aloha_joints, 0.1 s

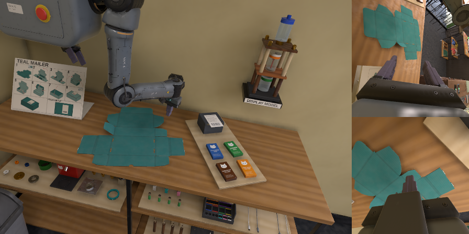R joints -6 -7 35 94 -45 -83 21, 351 -350 121, 7 10 -99, -19 -98 -11, 0. L joints 52 60 -75 115 -63 19 -117, 301 142 340, -34 -65 -68, -88 -5 48, 70. Torso joints 681. Base. Camera -681 -597 836, 81 16 -57, 26 -96 10
[0.901, 1.047, -1.314, 2.009, -1.095, 0.335, -2.044, 0.74, -0.103, -0.121, 0.610, 1.645, -0.791, -1.457, 0.365, 0.00, 0.681, 0.000, 0.000, 0.000]

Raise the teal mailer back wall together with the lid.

[0.887, 1.034, -1.309, 2.058, -1.075, 0.297, -1.995, 0.74, -0.075, -0.108, 0.569, 1.654, -0.895, -1.509, 0.255, 0.00, 0.681, 0.000, 0.000, 0.000]
